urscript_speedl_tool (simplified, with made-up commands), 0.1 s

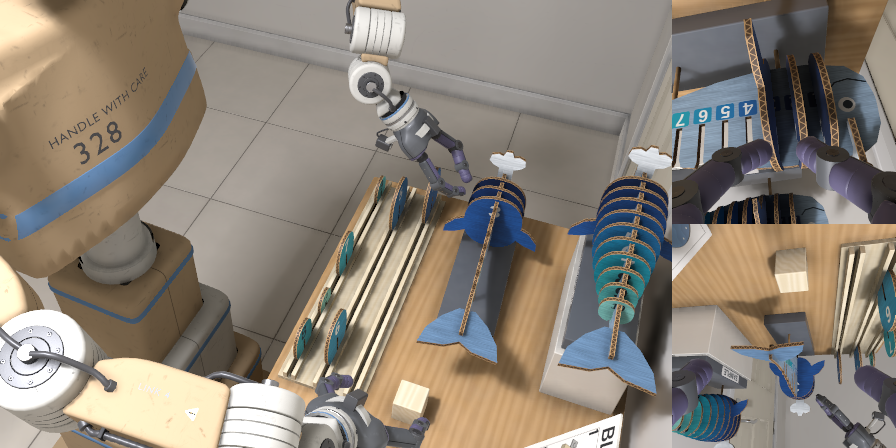R 59 799 458, 40 67 63, -84 -1 55, 89, tips 0 -53 146, 0 53 146. L 211 837 890, 67 71 -23, 41 -9 91, 14, tips 0 16 146, 0 -15 146. Base. Camera 1007, 0 73 69, 100 0 0

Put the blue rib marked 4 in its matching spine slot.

right: speedl(in_tool([0.000, 0.000, 0.000, 0.00, 0.00, 0.00]), a=5)
right: rq_move(74)
right: set_thumb([0.000, 0.000, 0.000])
right: set_index([0.000, 0.000, 0.000])
left: speedl(in_tool([0.043, 0.046, -0.011, 0.50, -0.04, 0.46]), a=5)
left: rq_move(226)
left: set_thumb([0.000, 0.000, 0.000])
left: set_index([0.000, 0.000, 0.000])
set_base([0.000, 0.000, 0.00])
